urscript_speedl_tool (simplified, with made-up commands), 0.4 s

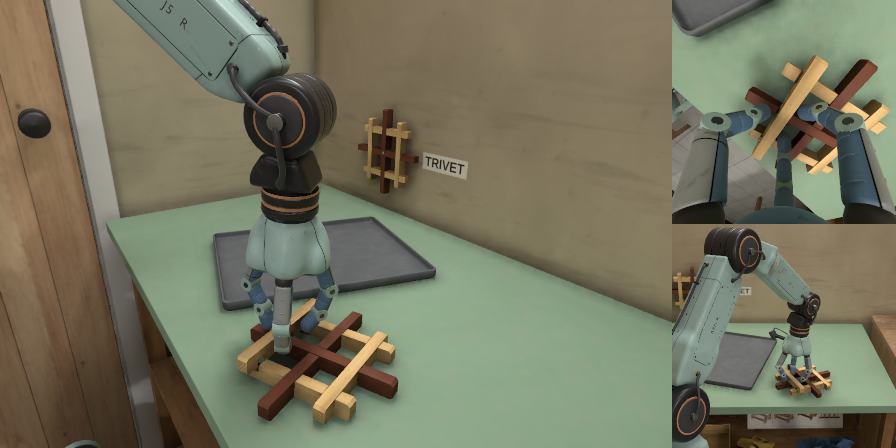R -58 295 432, -7 100 6, 85 9 -51, 36, tips 0 -26 146, 23 13 146, -22 13 146. Camera 332, 0 35 94, 100 0 0

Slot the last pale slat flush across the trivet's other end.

speedl(in_tool([0.001, -0.032, -0.051, 0.10, -0.03, 0.01]), a=5)
rq_move(189)
set_thumb([0.000, 0.000, 0.000])
set_index([0.000, 0.000, 0.000])
set_middle([0.000, 0.000, 0.000])
